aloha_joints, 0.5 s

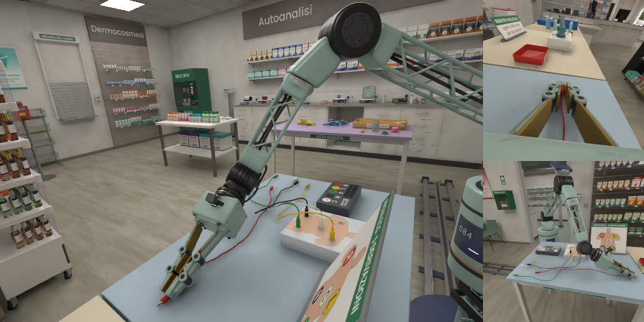R joints -4 58 89 105 47 35, 1055 307 25, 48 74 -47, 84 -54 0, 11. Torso joints 89. Camera 849 729 451, 7 -95 -30, -100 -5 -6
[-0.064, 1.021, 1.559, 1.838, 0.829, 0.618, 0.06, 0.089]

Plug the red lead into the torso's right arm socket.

[-0.073, 0.911, 1.606, 1.635, 0.744, 0.729, 0.00, 0.089]
